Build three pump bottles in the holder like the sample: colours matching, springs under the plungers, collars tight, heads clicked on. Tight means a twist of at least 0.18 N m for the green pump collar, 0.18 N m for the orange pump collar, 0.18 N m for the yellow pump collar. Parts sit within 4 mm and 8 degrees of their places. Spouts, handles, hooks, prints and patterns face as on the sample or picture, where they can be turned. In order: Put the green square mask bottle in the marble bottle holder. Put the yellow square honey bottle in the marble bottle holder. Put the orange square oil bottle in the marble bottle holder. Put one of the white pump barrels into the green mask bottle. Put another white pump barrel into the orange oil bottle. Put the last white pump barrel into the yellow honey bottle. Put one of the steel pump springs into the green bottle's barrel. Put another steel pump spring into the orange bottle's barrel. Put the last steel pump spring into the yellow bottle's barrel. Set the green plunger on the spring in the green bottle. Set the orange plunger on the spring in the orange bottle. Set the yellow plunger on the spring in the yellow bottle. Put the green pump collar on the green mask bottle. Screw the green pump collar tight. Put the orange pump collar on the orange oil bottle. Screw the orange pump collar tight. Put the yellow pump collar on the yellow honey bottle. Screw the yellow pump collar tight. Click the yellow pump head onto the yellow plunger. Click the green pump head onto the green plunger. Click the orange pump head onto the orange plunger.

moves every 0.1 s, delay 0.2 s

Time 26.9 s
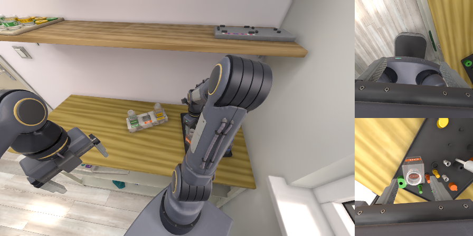C548 R523648362500600500577500564065e530536304 L437594284500600500559500581110e438533206 E446547

R500526499500499500500
R500529499
R500524499
R500516499
R500507498
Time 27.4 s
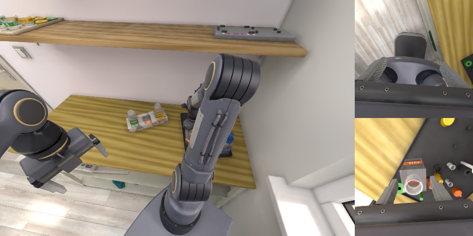C548 R523660362500600500576500565065e529539314 L437594284500600500559500581110e438533206 E446547

hold
hold
R500499499500500500483
hold
hold
hold
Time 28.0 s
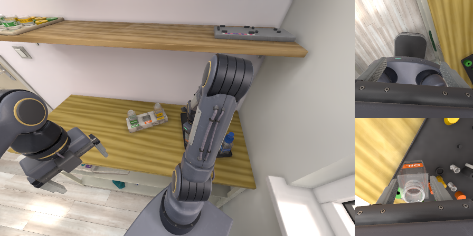C548 R523663362500600500576500565065e529540316 L437594284500600500559500581110e438533206 E446547

hold
hold
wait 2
R500490499
R499481499
R492478501501501500500
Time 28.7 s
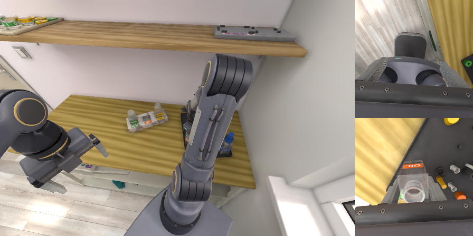C548 R523661362500600500576500565052e529540315 L437594284500600500559500581110e438533206 E446547

R481482504501502500500
R465486509500503500500
R451489513500505500500
R442493515500506500500
R439495517500507500500e489511528
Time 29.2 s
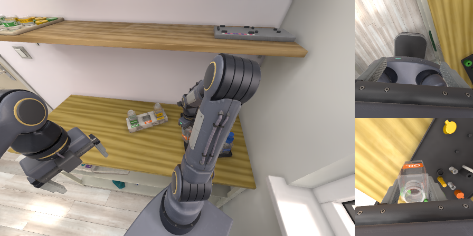C548 R509653366500600500579500561052e528539313 L437594285500600500559500581110e438533206 E446547

R439495521500507501500
R442495525500507501500
R443495531500507501500
R446495536501507500500
R450495541501507500500
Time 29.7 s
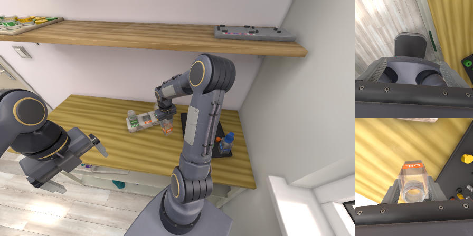C548 R477650379500600499586500550052e518546330 L437594284500600500559500581110e438533206 E446547

R454495543501507501500
R458496542501506501500
R462498540501505500500
R471501531501504500500
R482504519
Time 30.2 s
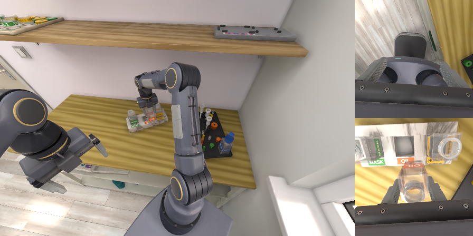C548 R454649400500600500591500541052e500562346 L437594284500600500559500581110e438533206 E446547

R492502509501501501500
hold
hold
hold
R500502499
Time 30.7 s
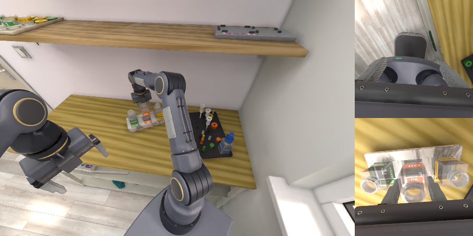C548 R447650407500600500593500538052e495567349 L437594284500600500559500581110e438533206 E446547

R500506499499500500500
R500508498
R500509498
R501512498
R501514499
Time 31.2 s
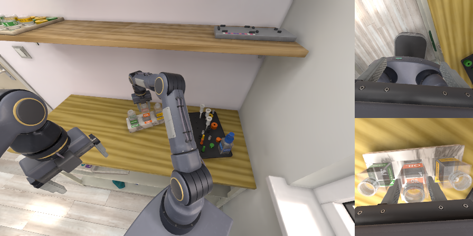C548 R447653407500600499593501538052e495569350 L437594284500600500559500581110e439533206 E446547

R500513499
R500509499
hold
hold
R501500498500500499513
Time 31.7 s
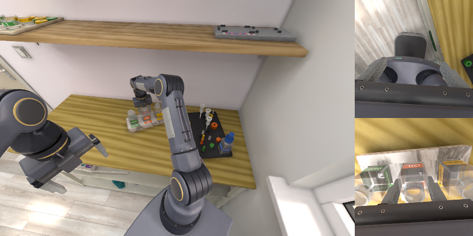C548 R447660407500600499593501538052e494571352 L437594284500600500559500581110e439533206 E446547

hold
hold
R501500499500500500500
hold
hold
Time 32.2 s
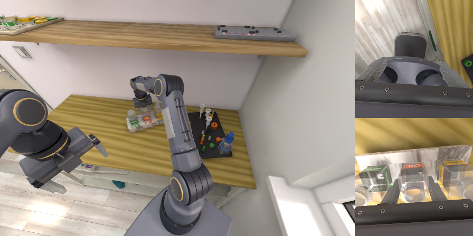C548 R447660407500600500593500538065e494571352 L437594284500600500559500581110e439533206 E446547

hold
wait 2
R500488498e503498500
R500475498500500500481
R502461499
R504455499
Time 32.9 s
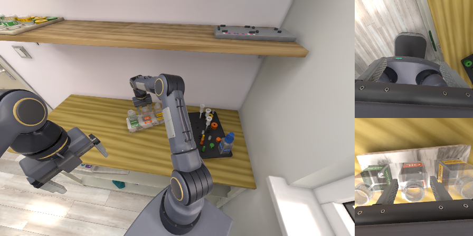C548 R447653407500600499593500538065e495569351 L437594284500600500559500581110e438533206 E446547

R515462500
R529476501
R546490503
R558499504
R564503504
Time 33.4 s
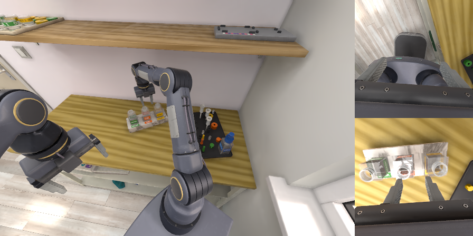C548 R460640408500600500593500538046e504561346 L437594284500600500559500581110e439533206 E446547

R567503504
R567502504
R567502505
R567503505
R567503504
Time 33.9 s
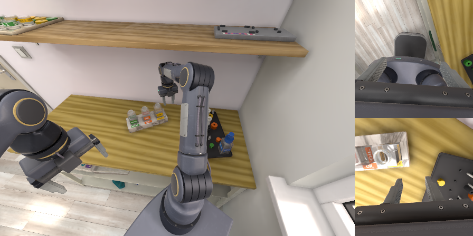C548 R495641411500600499593501538046e520556342 L437594284500600500559500581110e438533206 E446547

R567504504
R566504505501500500500
R563505504e522507501
R560505503e521510503
R544506502e515509504
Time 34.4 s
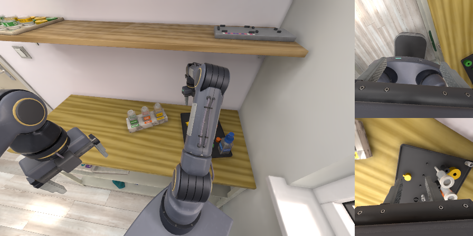C548 R534645414499600500593501538046e531557341 L437594284500600500559500581110e438533206 E446547

R529506501
R514503500
hold
hold
hold
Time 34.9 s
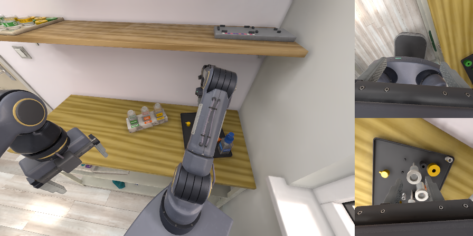C548 R545647415500600500593500538046e536560342 L437594284500600500559500581110e438533206 E446547

R500499499
R500502499
R501508500
R501512500
R500512499
R500508498
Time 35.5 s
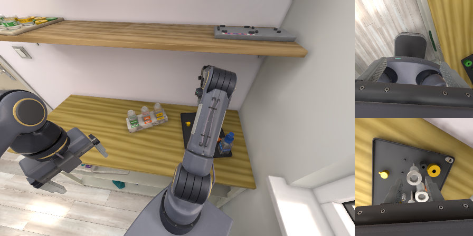C548 R545650416500600500593500538046e536562343 L437594284500600500559500581110e438533206 E446547

hold
hold
R500499499500500500484
hold
hold
hold
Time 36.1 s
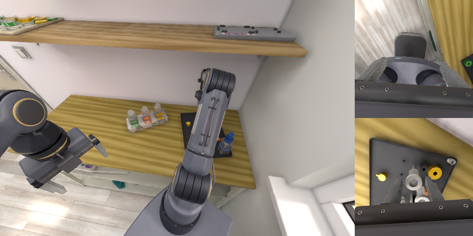C548 R545653415500600500593500538046e536563344 L437594284500600500559500581110e438533206 E446547

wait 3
R500499499500500500496
hold
hold
R500491498
R498483497501500500500
R488479493
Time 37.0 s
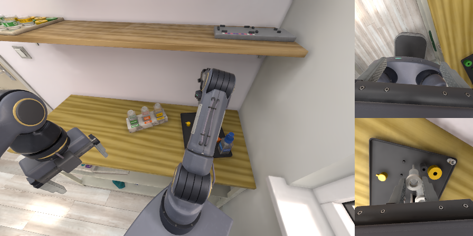C548 R545652415500600500593500538033e536562344 L437594284500600500559500581110e438533206 E446547

R476479488502500501500
R462480481502500502500
R452480476503500503500
R446481473504500503500
R445482474504500503500
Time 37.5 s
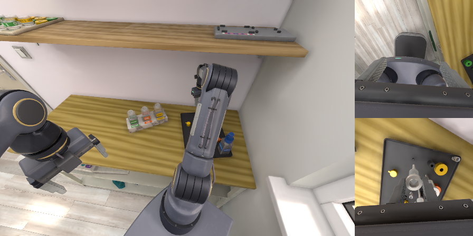C548 R532642410498600503593501538033e531551334 L437594284500600500559500581110e438533206 E446547

R443483475503500503500
R443483477503500503500
R442483479504500504500
R441483482504500504500
R438482485504500504500
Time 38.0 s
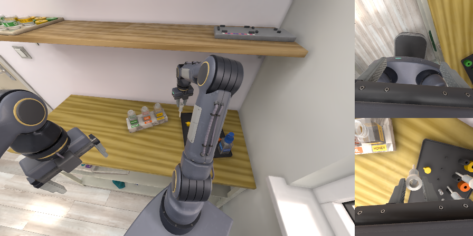C548 R498632396492599511593503538033e527543322 L437594284500600500559500581110e438533206 E446547

R438482488504500503500
R440483491504500503500
R438483494504499503500
R437483496504499503500
R439484498504500504500e480509518
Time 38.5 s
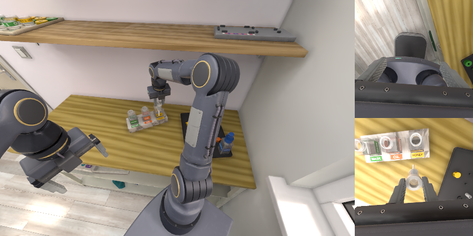C548 R468624392487598518592505538033e521543324 L437594285500600500559500581110e438533206 E446547

R442486498504500504500
R447488498504500503500
R459493498
R473498498501500501500
R487500499
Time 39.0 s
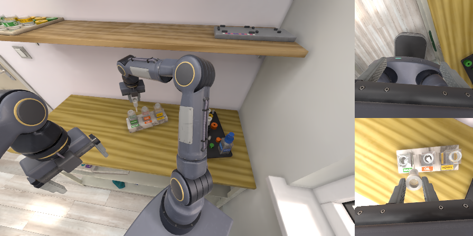C548 R436617391482595524592507539033e509548332 L437594284500600500559500581110e439533206 E446547

hold
hold
hold
hold
hold
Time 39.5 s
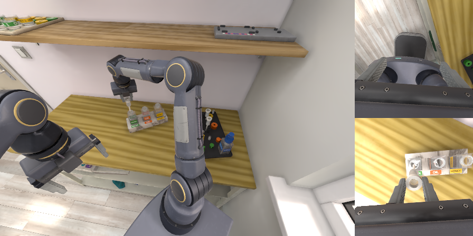C548 R432618391482595524592508539033e507548333 L437594284500600500559500581110e438533206 E446547

R497506503498500499500
R494514507495500496500
R491522511491500493500
R489525513489500491500
R491525512488500490500
R493523508489500491500
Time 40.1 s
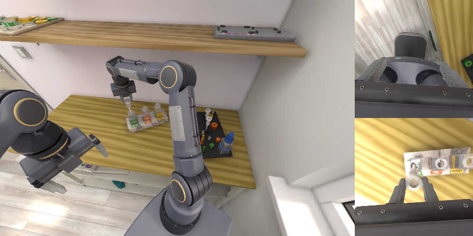C548 R428626396491599512592504538033e496558342 L437594284500600500559500581110e438533206 E446547

R496518504493500494500
R499514501497500498500
R501513499
R500517498500500500500
R500522498
